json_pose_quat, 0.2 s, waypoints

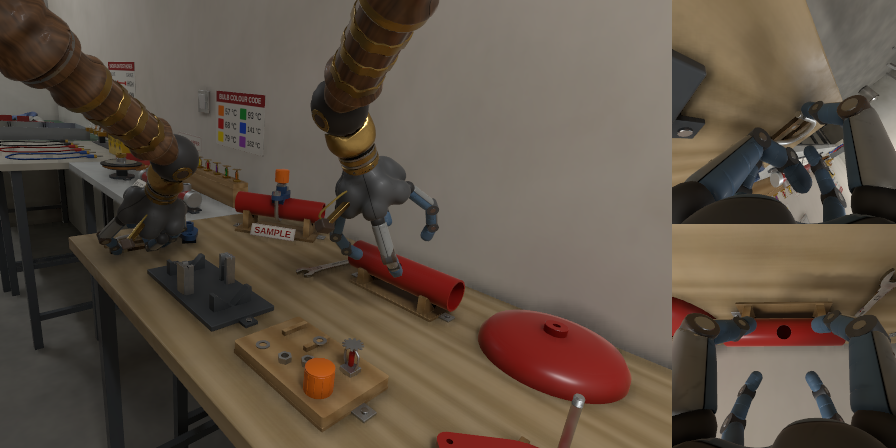R 778 -174 1003, 57 0 -82, 59 70 41, 110, tips 0 -65 179, 65 0 179, 0 64 179, -65 0 179. L 501 289 900, -1 63 -78, -100 -1 0, 76, tips 0 47 178, -26 0 113, 0 -48 182, -60 0 179. Base. Camera 199 -593 1238, 69 67 -29, 71 -69 9
{"right": {"position": [0.778, -0.174, 1.003], "rotation": [0.278, 0.369, 0.879, 0.115], "gripper": 0.110, "thumb": [0.000, -0.065, 0.179], "index": [0.065, 0.000, 0.179], "middle": [0.000, 0.064, 0.179], "ring": [-0.065, 0.000, 0.179]}, "left": {"position": [0.501, 0.289, 0.900], "rotation": [0.235, -0.672, 0.661, 0.237], "gripper": 0.076, "thumb": [0.000, 0.047, 0.178], "index": [-0.026, 0.000, 0.113], "middle": [0.000, -0.048, 0.182], "ring": [-0.060, 0.000, 0.179]}, "base": [0.000, 0.000, 0.000]}

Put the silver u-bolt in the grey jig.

{"right": {"position": [0.779, -0.174, 1.003], "rotation": [0.277, 0.371, 0.879, 0.114], "middle": [0.000, 0.065, 0.179]}, "left": {"position": [0.501, 0.290, 0.907], "rotation": [0.198, -0.683, 0.673, 0.202], "gripper": 0.062, "thumb": [0.000, 0.037, 0.176], "middle": [0.001, -0.038, 0.179]}, "base": [0.001, 0.000, 0.000]}
